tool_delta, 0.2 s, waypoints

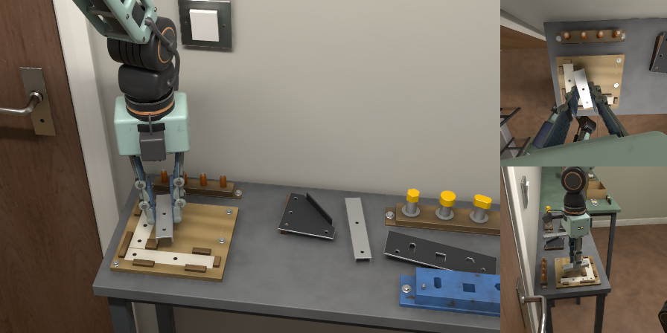R -140 770 837, 0 100 0, 100 0 8, 24. Camera 829, -1 64 77, 100 2 0

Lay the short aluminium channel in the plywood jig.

R512475504500500522488
